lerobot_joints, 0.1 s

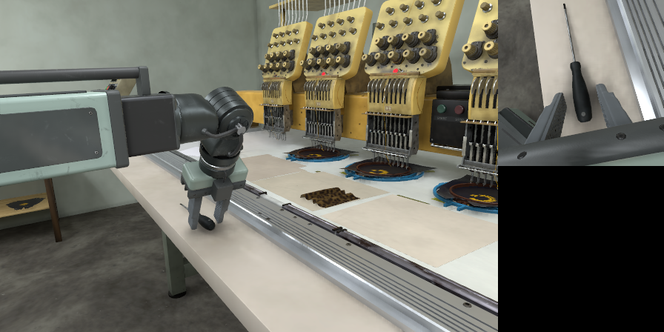R joints 40 54 31 -87 -85, 585 -274 19, 36 36 -86, 70 -71 0, 45. Torso joints 589. Camera -62 -564 295, 93 28 -24, 27 -96 -5
{"j1.pos": 39.7, "j2.pos": 54.2, "j3.pos": 30.7, "j4.pos": -87.2, "j5.pos": -85.2, "grip.pos": 41, "t1.pos": 589.0}

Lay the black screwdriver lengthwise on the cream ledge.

{"j1.pos": 39.7, "j2.pos": 54.2, "j3.pos": 30.8, "j4.pos": -87.2, "j5.pos": -85.3, "grip.pos": 41, "t1.pos": 589.2}
